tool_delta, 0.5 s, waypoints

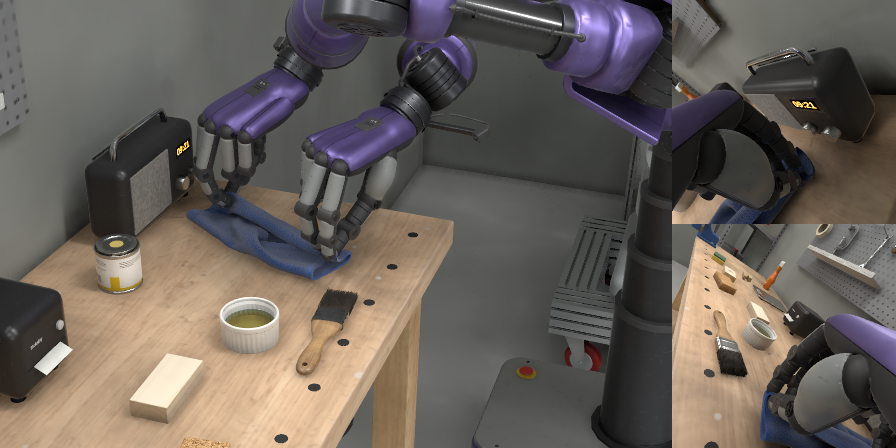R -3 889 1579, -28 93 -24, -72 -37 -59, 0, tips 30 76 214, 42 99 219, 9 92 216, -18 75 98, -39 74 89. L -194 890 1769, -14 98 -10, 79 18 58, 0, tips 30 -74 215, 42 -99 220, 12 -95 218, -18 -75 98, -39 -73 89. Camera 940, 0 48 88, 100 0 0

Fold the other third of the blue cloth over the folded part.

R500500500t502534484i495478491m500487493r500500500l501499500 L500505501500500501500t502463483i495523491m498519490r499500500l501501501
